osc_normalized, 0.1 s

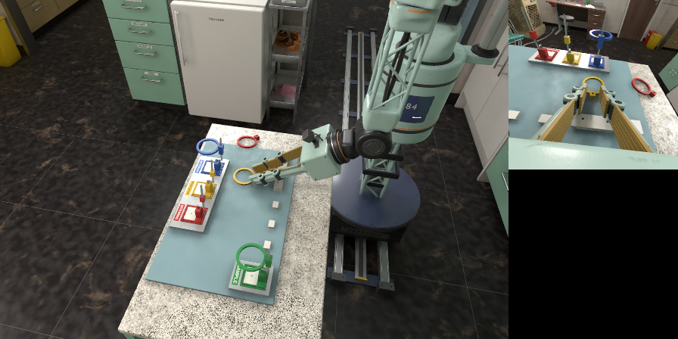R 593 -474 36, 0 -82 -57, -100 -1 0, 33. Base. Camera 1276 -342 788, -67 -15 -73, -21 98 0

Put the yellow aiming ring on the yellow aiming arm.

[0.000, 0.000, 0.000, 0.000, 0.000, 0.000, 1.00, 0.000, 0.000, 0.000]
